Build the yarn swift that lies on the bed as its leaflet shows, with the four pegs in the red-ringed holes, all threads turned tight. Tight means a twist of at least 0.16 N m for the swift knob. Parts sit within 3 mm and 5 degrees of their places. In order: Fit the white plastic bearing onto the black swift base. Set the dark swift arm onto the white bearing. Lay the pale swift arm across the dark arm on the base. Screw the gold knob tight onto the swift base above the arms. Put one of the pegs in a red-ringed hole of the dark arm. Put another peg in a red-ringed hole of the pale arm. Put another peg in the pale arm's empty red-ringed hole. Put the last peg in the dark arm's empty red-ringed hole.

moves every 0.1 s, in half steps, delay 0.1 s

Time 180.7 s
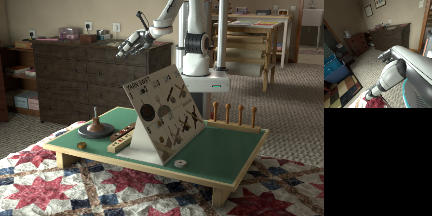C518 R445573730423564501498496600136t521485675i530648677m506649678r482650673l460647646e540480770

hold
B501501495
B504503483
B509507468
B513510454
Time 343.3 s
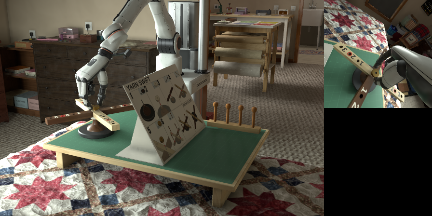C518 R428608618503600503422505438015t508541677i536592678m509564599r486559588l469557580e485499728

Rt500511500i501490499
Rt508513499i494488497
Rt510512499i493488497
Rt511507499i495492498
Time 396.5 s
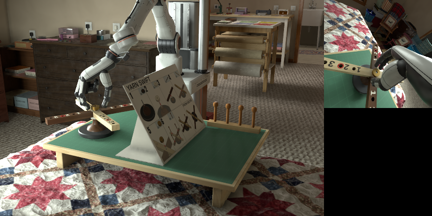C518 R429608618500600500402501478045t521533676i533599678m508600678r486557594l470556584e489503721

Rt500511500i500489500m500488500
Rt500500499i500498499m500499499
Rt501510496i499494497m500495496r500500497l501500498
Rt502522492i498489495m500490494r500500496l501500496
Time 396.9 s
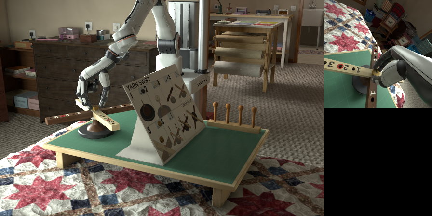C518 R429608618500600500402500478025t521543677i534589679m509590679r486557594l470556584e489503721

R501498501t503528490i497485495m500486494r500500496
Rr500500496l501501496
Rt503527491i497485495m499485494r500500496l501501497
Rr500500496l501501497
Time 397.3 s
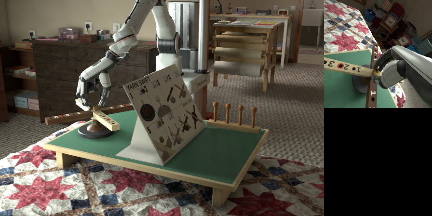C518 R429609618500600500402501478022t521546675i534589678m509590677r486557589l470556580e489503721

Rr499501496l500501497
Rr499501496l500501497
R500496503500504500500
R501496501500508500500r500501496l500501497
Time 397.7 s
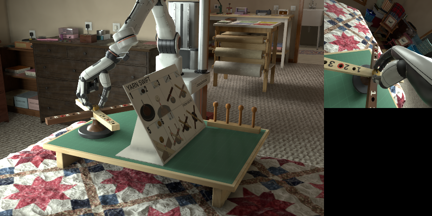C518 R429608618501600500402501478022t521546675i534589677m508590677r486558584l470558576e489503721

R501496501499510501500
R500496503499512501500
R500496503500512500500r499502499l500501499
R500496503500512500500
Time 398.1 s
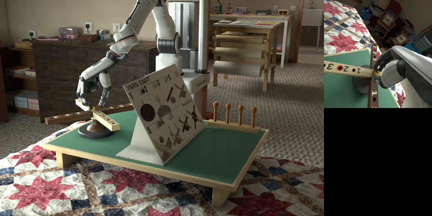C518 R429608618500600500401500485022t520546675i534588677m508590677r486558580l469559573e489504720

R500496503500510500500
R500496503500508500500t507526491r500502499
R501496504500506500500
R501496504500506500500
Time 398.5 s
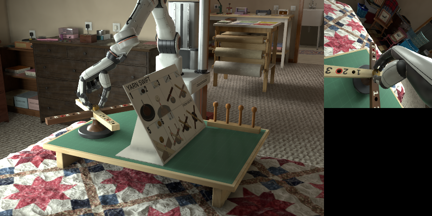C518 R429608618501600500400501491022t518546675i534588677m508590677r485560580l469560573e489506719

R500498503500506500500
R500496503500506500500
Rt509526491i497485495
R501498504500504500500
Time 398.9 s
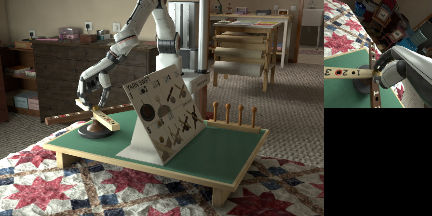C518 R429608618501600500400501495022t518546675i534588677m508590677r486561579l469560572e489507718

R501496504500506500500
R500496503500506500500
R500498503500498500500
hold
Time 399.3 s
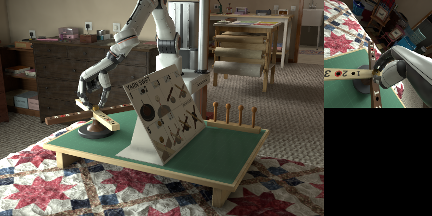C518 R429608618501600500400501497022t519546675i534588677m508590677r486561579l469560572e489507717

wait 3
Rt505514496i498492498m500492497
Rt501500500i500499500m500499500
Rt500499500i500501500m500501500
Rt500499500i500501500m500501500
Rt500499500i500502500m500502500
Rt501498500i500503500m500502500
